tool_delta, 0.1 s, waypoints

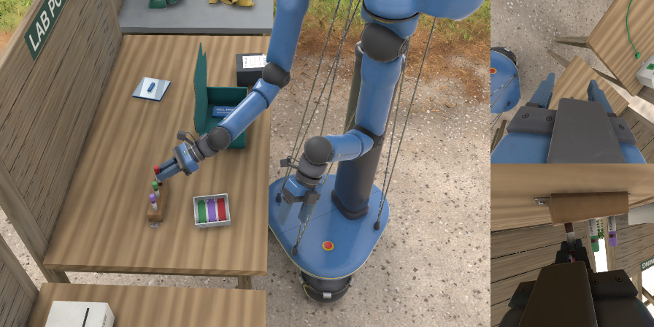R -306 1259 1085, -87 36 -35, 37 0 -93, 15. L 105 1183 849, -29 90 -32, -83 -40 -40, 66. Base. Camera 1346, -2 75 67, 100 2 0

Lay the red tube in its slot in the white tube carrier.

R482500492499500500495 L500500499500501500500 B500500501
